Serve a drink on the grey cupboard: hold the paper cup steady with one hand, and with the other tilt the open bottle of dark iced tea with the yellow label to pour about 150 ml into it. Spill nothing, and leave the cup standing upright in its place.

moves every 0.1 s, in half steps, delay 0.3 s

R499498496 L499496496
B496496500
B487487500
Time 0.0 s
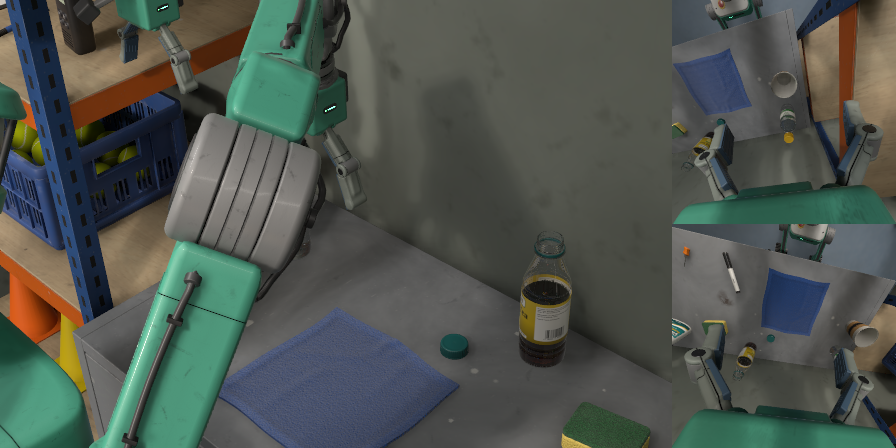C536 R485666504500600500431500572116e476613419 L431667575500600500431500572116e364608521

B476476500
R502494483 B468468500
B468467500
B474474500
L504500501 B486487500
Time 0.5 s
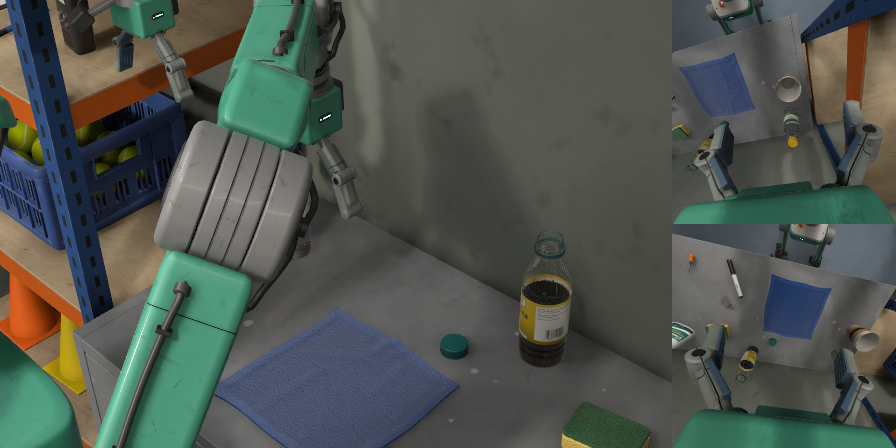C536 R484667499500600499431501572116e476613412 L430668571500600499431501572116e364608514

hold
hold
hold
hold
hold
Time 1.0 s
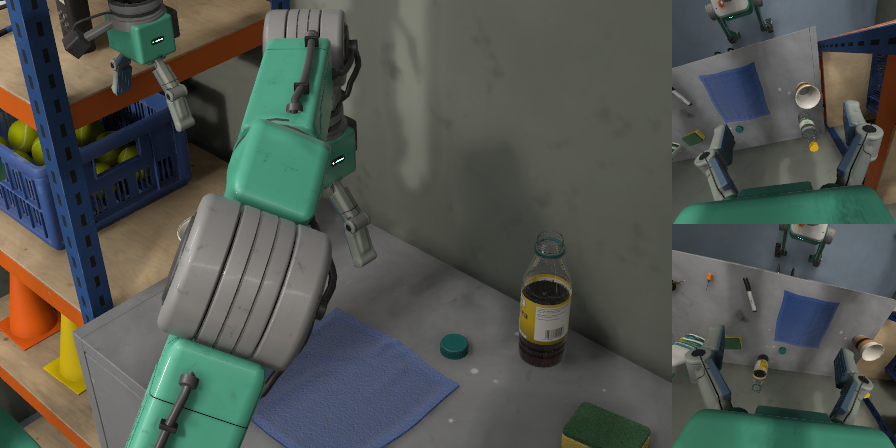C536 R487667478499600501431499572116e475613397 L433666550499600501431499573116e364608499

hold
hold
hold
hold
hold
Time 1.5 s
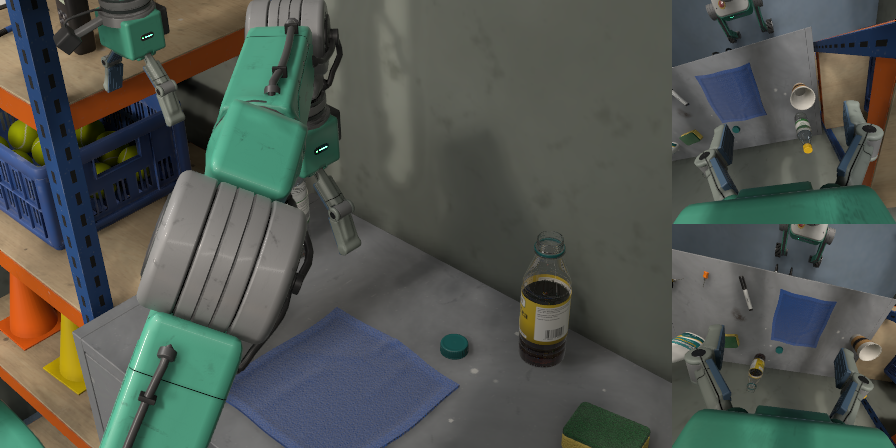C536 R483666483500600500431501572116e475613398 L429667554500600500431501572116e363608500

R500500502502504501477 L500504498498494499491 B500500500
R507506504504508507500 L505510495495488495500
R518516508508518515500 L511524487490476492500
R526524514511526520500 L519534483485466489500
R533530517514532525500 L521546478482456486500
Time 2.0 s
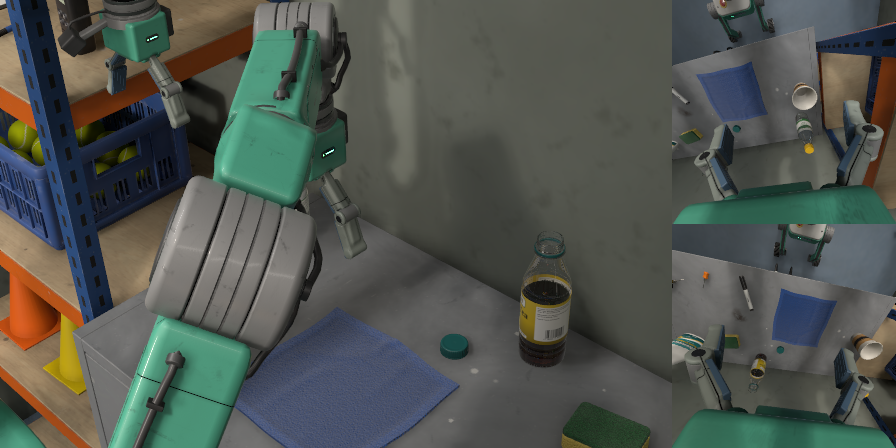C536 R485667483499600501432499574116e475613397 L431668553501600499429501571116e364608500

R538536520517536529500 L523552478481450480500
R540540519517538529500 L523554478480448478500
R539540517517538529500 L522552480480448476500
R541538517517538529500 L520552483480448476500
R541540517518538531500 L519552485480448476500
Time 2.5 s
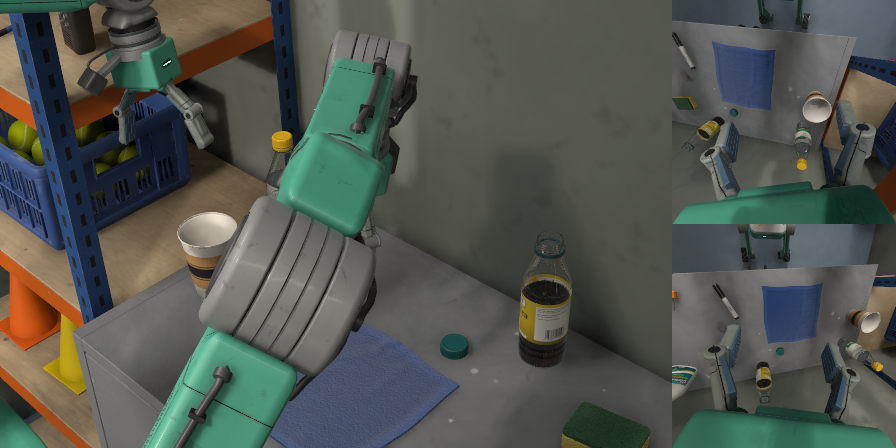C536 R493675487480597514456478587093e485618396 L436680549516598487411520540107e364609501

R541542517519538528500 L517550486481450474500
R543542516519538528500 L516548488481450474500
R543542516517540529500e554546479 L512546491481450472500
R543542516517540529500 L511546495481450472500
R543544516517538529500 L508544500481450472500
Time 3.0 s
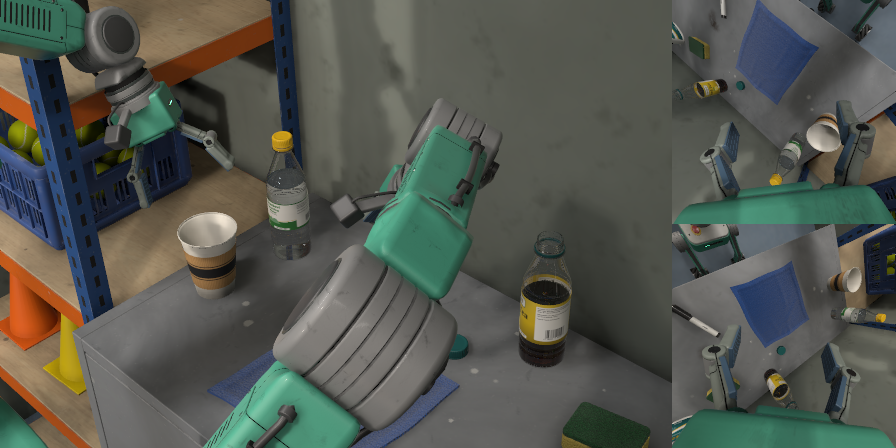C536 R504686493465586538495458591093e498626391 L442694546544589484410543492107e359608504

R543544514519538528500 L505542503483450471500
R543544514519540526500 L501540506483452471500
R543544514517540527500 L498540507480452470500
R543544516517538529500 L492540510480452470500e397640653
R544544518519538528500 L489540515480452470500e405672644
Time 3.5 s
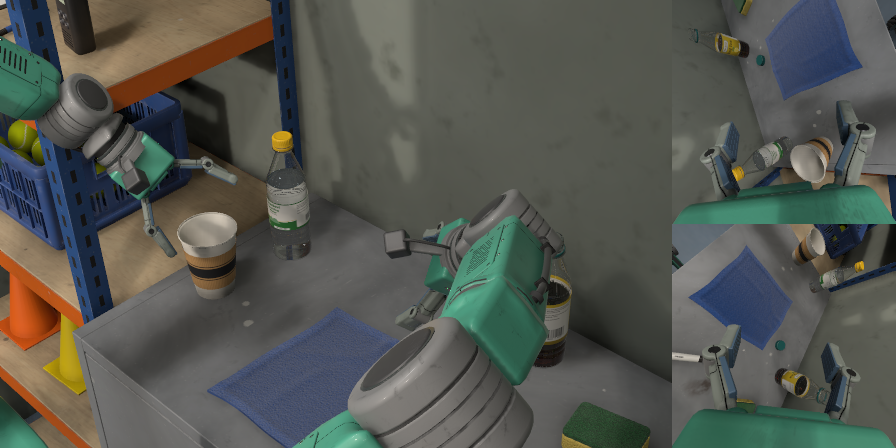C536 R515698497462568563538449577093e510638385 L445706545569572496437557448107e348612518

R543544516519538526500 L488534517482452469500
R545542514519540526500 L482532521480450470500
R546544513519540528500 L479532522480452468500
R546544513519540528500 L477530522479452466500
R546544513519538528500 L475530523480452468500
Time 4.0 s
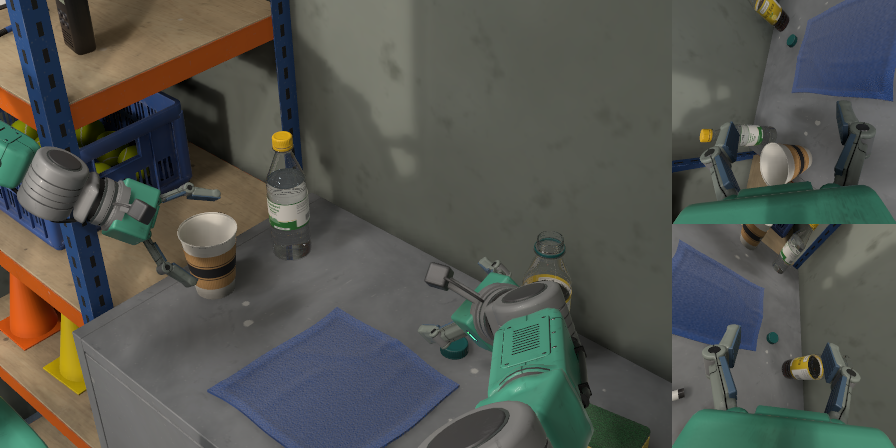C536 R527710502473548583573454550093e520653379 L443717548583553518481556419107e324647551

R545542516519538528500 L473530523480454468500
R545542516519540528500 L468532522478454468500
R545540518519540528500 L464532523478454468500
R544540518521538526500 L461532524478454468500
R544538518521538526500 L461532526478456468500
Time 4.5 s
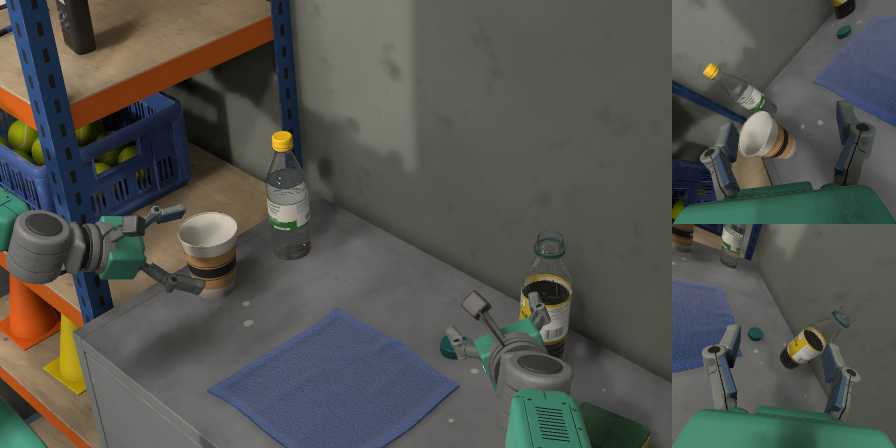C536 R539723507495530595594470514093e528678375 L436726555582535545532538413107e318676561

R539534515518534522500 L464528523479462472500
R530524513515528519500 L467522518482468478500
R519514510512520514500 L474514512488478484500
R510508506508514508500 L483508506493486489500
R505502503
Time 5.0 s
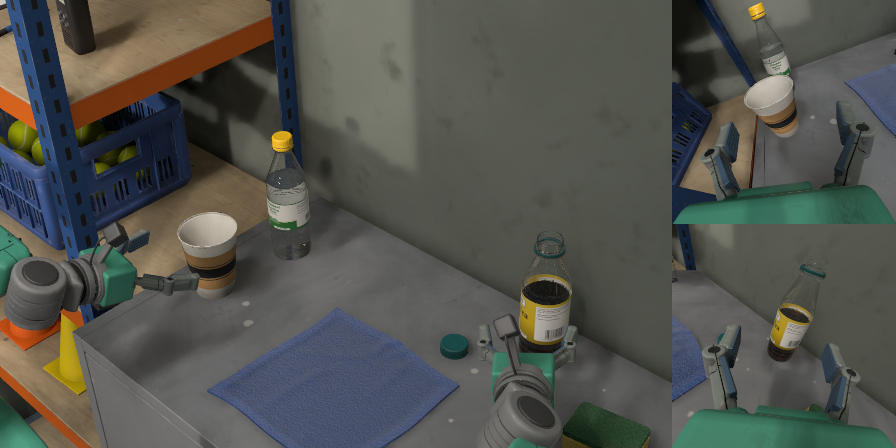C536 R550733512521517596598493480093e527712375 L427734561569527568569508428107e320688562

R500498500502502501500
L500498498500500500500
R498496499
R500498500 L500498500
R502500510 L508500508
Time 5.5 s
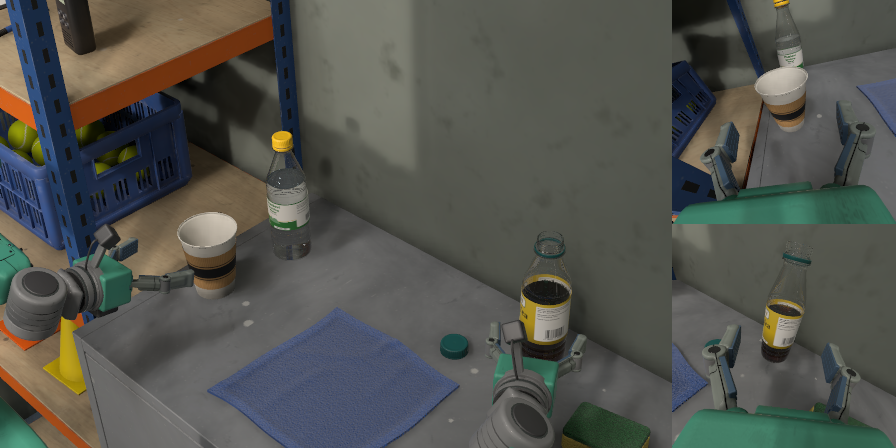C536 R553735513528514595596500472093e524723378 L424736563564525572575500434107e321691563

R506504523 L517506519
R513508544 L531516534
R519514561 L542522545
R519514569 L548524552
R518516568 L546524553498500500500
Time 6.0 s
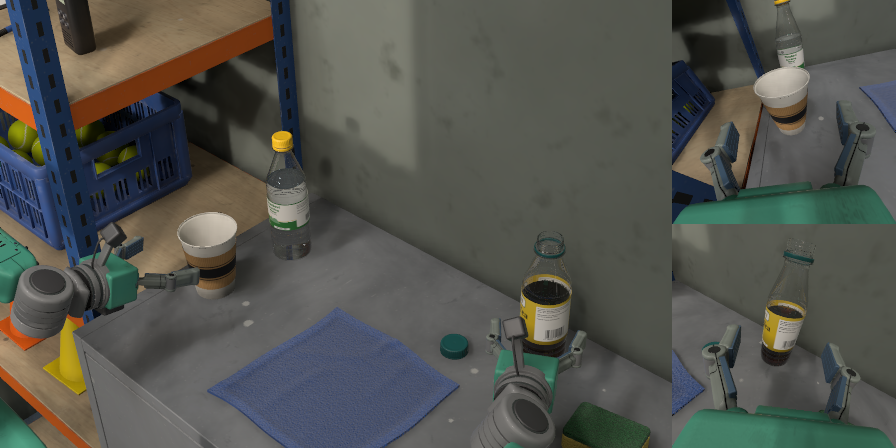C536 R554736517528514595596500472093e523723380 L426738566564525573575500434107e322691563

R516512558 L539520544
R513510544 L531516536
R509504529 L522510521
R506500515 L513504511
R501500504 L505498503
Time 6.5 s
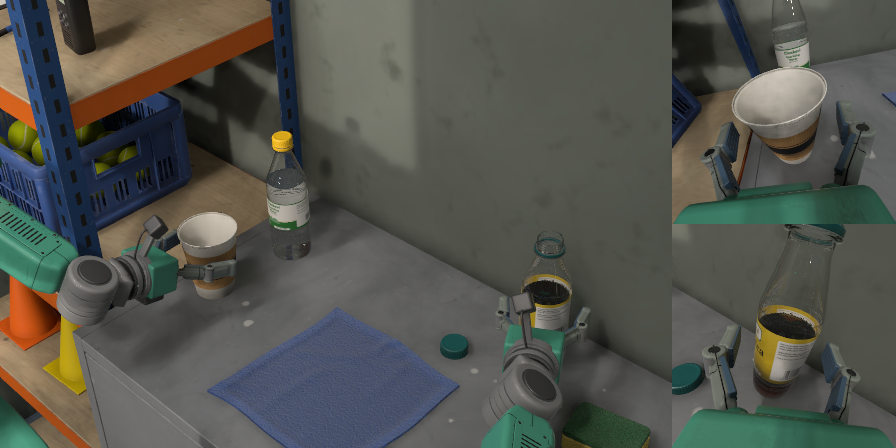C536 R559741534528514595596500472093e519722400 L438745579564526572575500434107e331692564

hold
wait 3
R499496496
R499494494 L499494496
L499492494
R499494494
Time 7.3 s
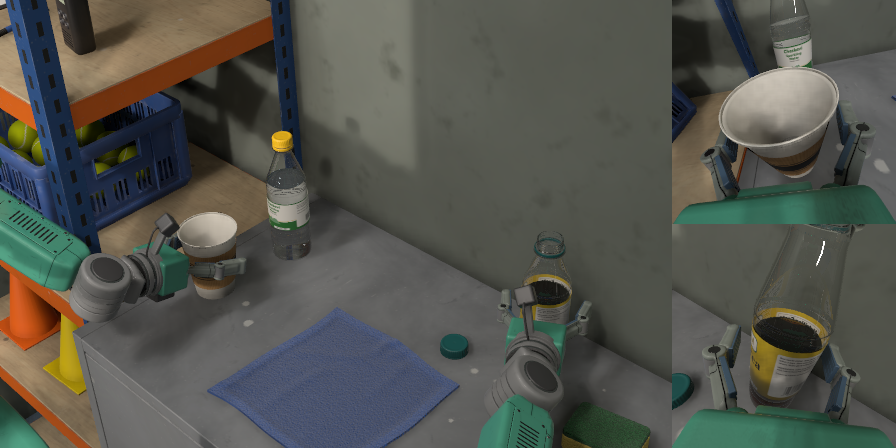C536 R560742537528514595596500472093e516721406 L440746582564526572575499434107e333693564

hold
hold
R499496496500500500463 L500496498500500500471
hold
hold
L501496496
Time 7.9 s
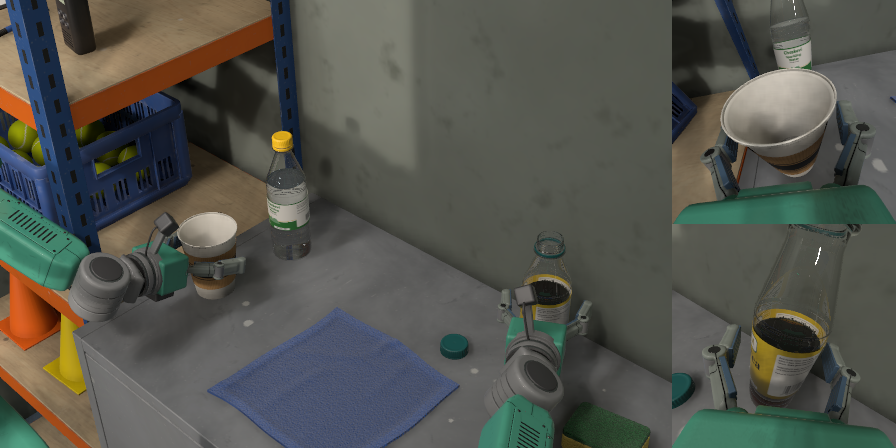C536 R560741537528514595596500472093e517721405 L440746582564526572575499434107e333692564

hold
hold
hold
hold
R496488499
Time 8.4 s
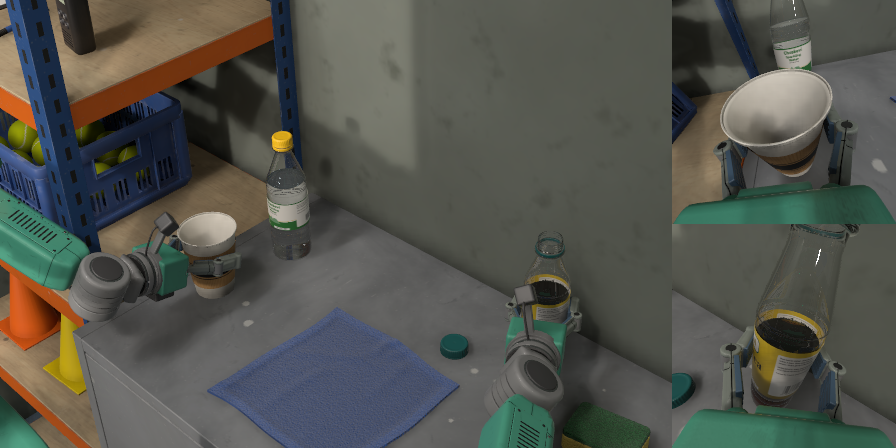C536 R560741537528514595596500472060e517721405 L440746581564526572575499434080e333692564

R486478501501500498500
R466466512501498496500
R444462522498498492500
R425464531496498484500
R416474535495496479500
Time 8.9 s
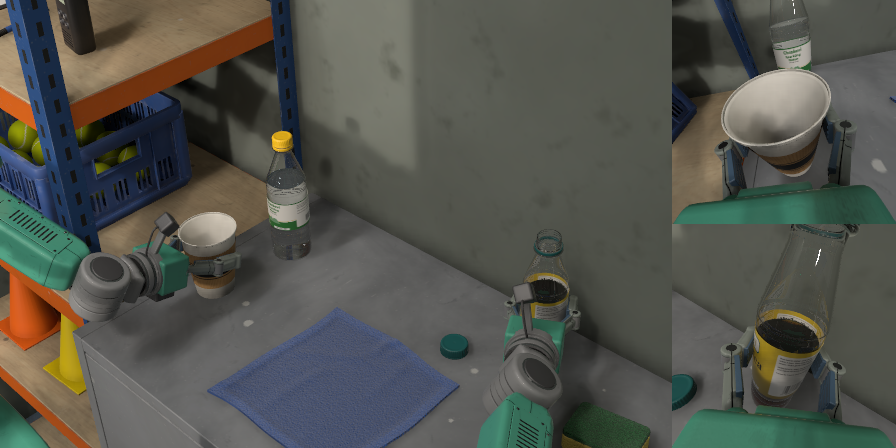C536 R559741537528514595596500472059e517721405 L440746581564526572575499434078e333692564

R412482538494496475500e481502533
R414486537494496475500
R412488536494494477500
R414490535494494477500
R414490535494496477500
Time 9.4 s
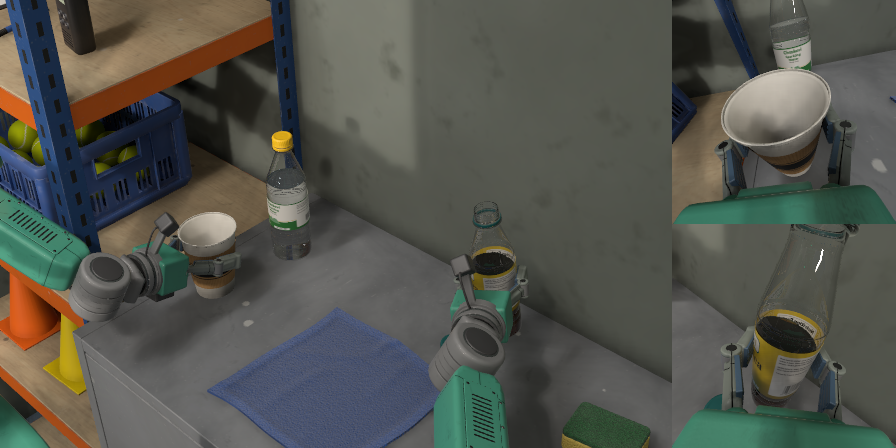C536 R541734546528514595595484474060e515721409 L440746581564526572575499434078e333692564

R412490536494496477500
R412492536495496479500
R414494537495496479500
R414494537496496476500
R414494535496496476500
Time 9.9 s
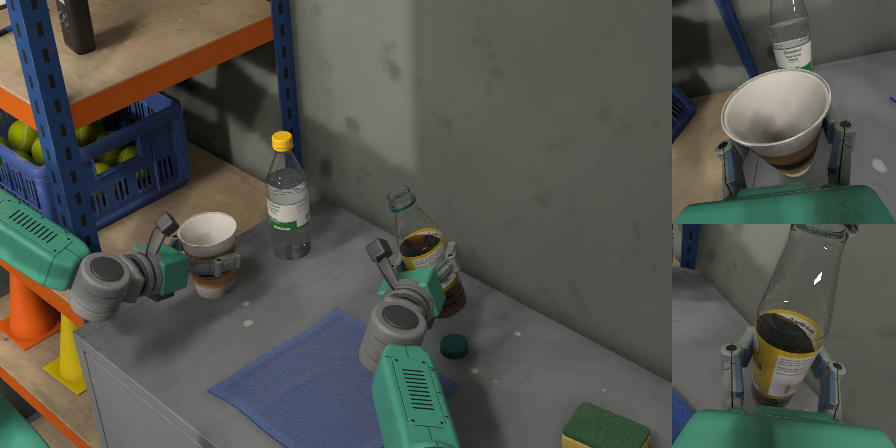C536 R518732556527513595591463479060e509721419 L440746582564526572575499434078e333692564

R414494535496496476500
R414492535494496477500
R414492535494496475500
R414494535495494472500
R415496533496494468500e440494548
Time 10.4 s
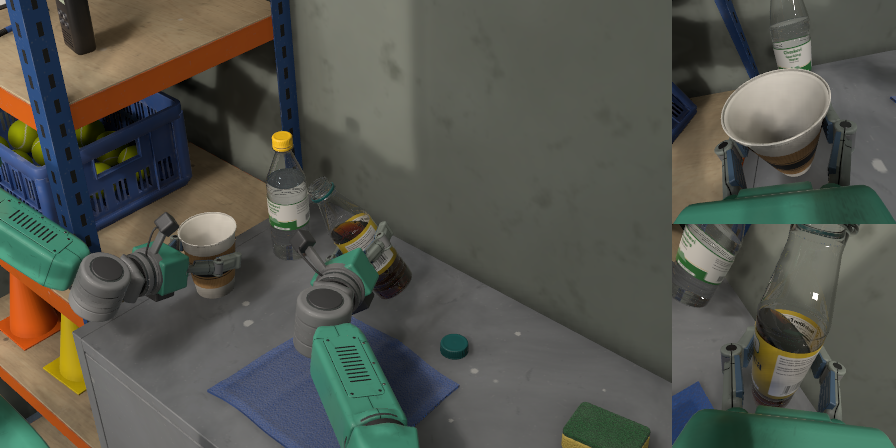C536 R498732565526511596583446484060e499720431 L440746582564526572575499434078e333692564

R421494531495494464500e437494546
R436492524493494465500e449486537
R456492515494494468500e463486527
R481494505496496476500e479490515
R492496500499498486500e486492510
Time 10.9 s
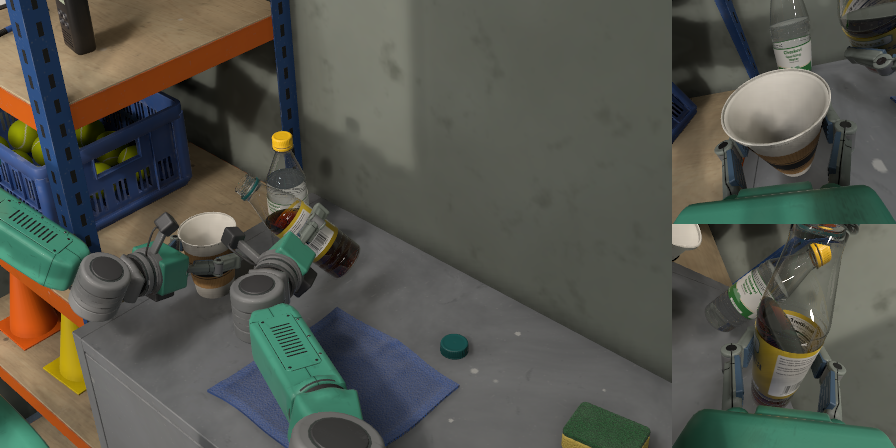C536 R474732576524509597565424490060e486717442 L440746582564526572575499434078e333692564

R499494496501500494500
hold
hold
hold
hold
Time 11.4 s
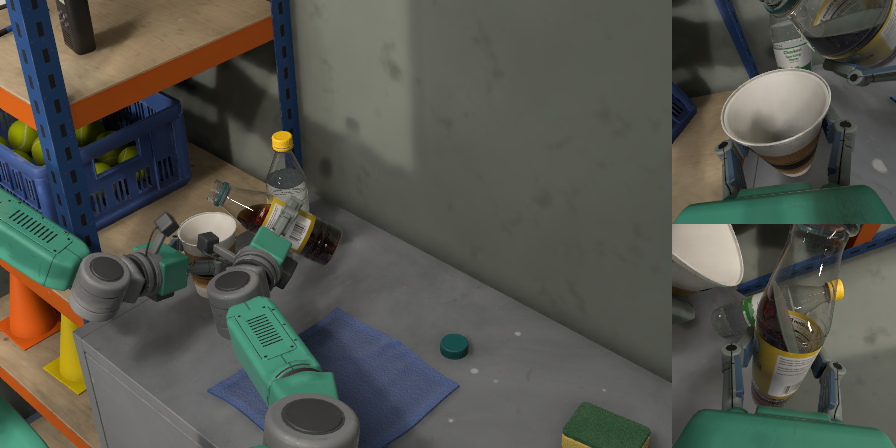C536 R468732579523507597550413494060e482715446 L440746582564526572575499434078e334692564

R503494495499500488500
R507494494498500476500
R509494494497500472500
R509494494495500472500
R507492496496500474500
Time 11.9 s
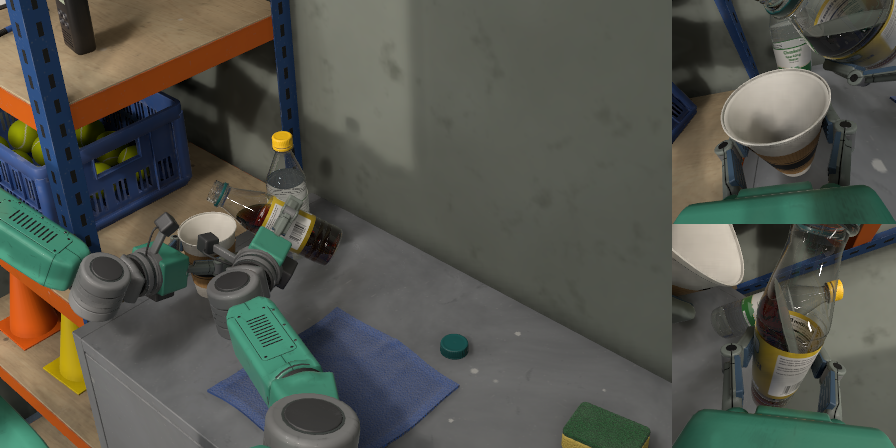C536 R468732579523506597547412494060e482714446 L440746581564526572575499434078e334692564

R503490495498500476500
R501488496499500478500
R501484496497500480500
R501482496498500484500
R499482494499500488500
